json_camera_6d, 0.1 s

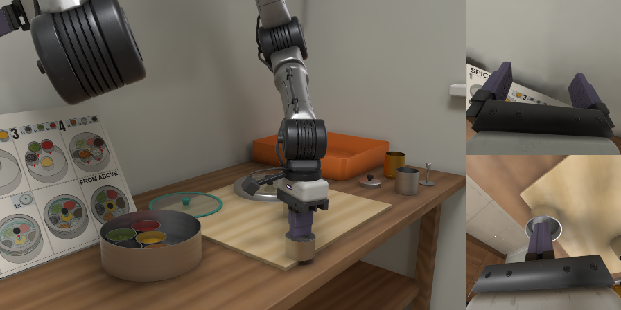R 127 139 919, 0 97 25, -43 -23 87, 0. L -389 -245 899, -84 15 53, 46 -34 82, 94. Base. Camera 429, 0 -97 -25
{"right": {"position": [0.127, 0.139, 0.919], "rotation": [-0.904, 0.108, -0.414, -0.428, -0.228, 0.874], "gripper": 0.000}, "left": {"position": [-0.389, -0.245, 0.899], "rotation": [-0.300, -0.929, -0.218, 0.458, -0.341, 0.821], "gripper": 0.094}, "base": [0.000, 0.000, 0.000]}

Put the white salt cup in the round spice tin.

{"right": {"position": [0.126, 0.149, 0.922], "rotation": [-0.904, 0.108, -0.414, -0.428, -0.226, 0.875], "gripper": 0.019}, "left": {"position": [-0.389, -0.246, 0.900], "rotation": [-0.300, -0.929, -0.218, 0.458, -0.341, 0.821], "gripper": 0.094}, "base": [0.000, 0.000, 0.000]}
